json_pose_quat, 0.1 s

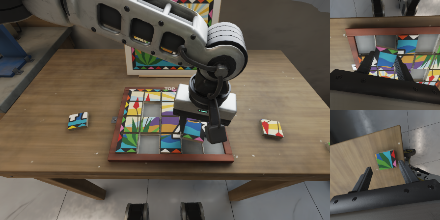R 258 -468 50, 0 1 -100, -100 5 0, 66. L 299 -80 63, 0 0 -100, 27 96 0, 51. Base. Head -1 53. Camera 114 -1 387, 61 -1 -80, -2 -100 0
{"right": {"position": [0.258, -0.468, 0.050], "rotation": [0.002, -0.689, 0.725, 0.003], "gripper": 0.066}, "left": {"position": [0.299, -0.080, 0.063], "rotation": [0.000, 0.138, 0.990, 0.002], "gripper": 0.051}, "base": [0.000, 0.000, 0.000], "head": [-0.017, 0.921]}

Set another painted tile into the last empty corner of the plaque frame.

{"right": {"position": [0.258, -0.471, 0.049], "rotation": [0.001, -0.689, 0.725, 0.001]}, "left": {"position": [0.288, -0.114, 0.056], "rotation": [0.001, 0.060, 0.998, -0.002], "gripper": 0.046}}
